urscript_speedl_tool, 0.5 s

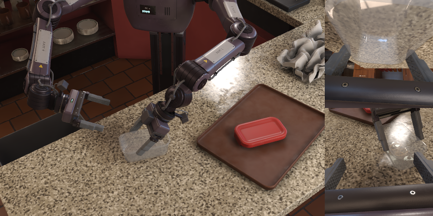R -215 902 914, 94 34 -6, -6 0 -100, 110. L -104 953 844, -64 75 -17, 26 0 -97, 89. Camera 1023, -2 69 72, 100 2 0

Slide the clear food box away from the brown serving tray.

speedl(in_tool([0.003, 0.000, -0.001, 0.00, 0.00, 0.00]), a=5) # right
rq_move(0) # right
speedl(in_tool([-0.028, 0.105, 0.034, -0.36, 0.01, -0.40]), a=5) # left
rq_move(71) # left
